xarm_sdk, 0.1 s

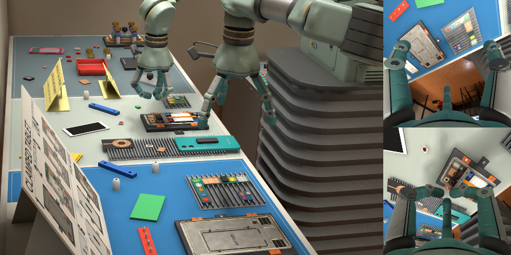R 486 -185 88, 0 0 -100, -100 -2 0, 13, tips 0 -15 133, 12 7 132, -12 7 132. L 409 262 221, 0 0 -100, 0 -100 0, 142, tips 0 82 147, 71 -41 147, -71 -41 147. Base. Camera 786 1410 696, -23 -89 -39, -97 22 6
right.set_servo_cartesian([485.8, -185.1, 87.7, 179.9, 0.1, -88.7])
right.set_gripper_position(76)
right.move_thumb(0.0, -15.1, 132.5)
right.move_index(12.1, 6.7, 132.2)
right.move_middle(-12.3, 7.0, 132.2)
left.set_servo_cartesian([409.2, 262.1, 221.0, -180.0, 0.1, 0.0])
left.set_gripper_position(850)
left.move_thumb(0.0, 82.0, 146.6)
left.move_index(71.1, -41.1, 146.5)
left.move_middle(-71.1, -41.1, 146.5)
base.move(0.0, 0.0, 0.0)

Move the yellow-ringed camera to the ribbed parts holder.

right.set_servo_cartesian([485.5, -185.0, 85.5, 179.9, 0.1, -88.7])
right.set_gripper_position(79)
right.move_thumb(0.0, -15.0, 132.5)
right.move_index(12.4, 6.9, 132.4)
right.move_middle(-12.7, 6.8, 132.1)
left.set_servo_cartesian([409.2, 262.2, 221.0, -180.0, 0.1, 0.0])
base.move(-0.1, 0.0, 0.0)
